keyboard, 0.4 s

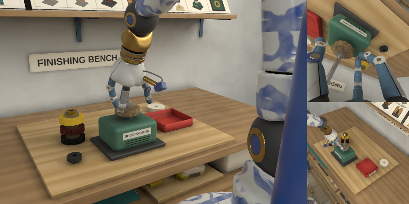R -81 239 722, -22 91 35, -84 0 -55, 57, tips 0 -89 144, 9 5 146, -9 5 147. Base. Camera 393, 1 30 95, 100 -2 0

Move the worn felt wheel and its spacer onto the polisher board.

> a7 f7 w12 x1
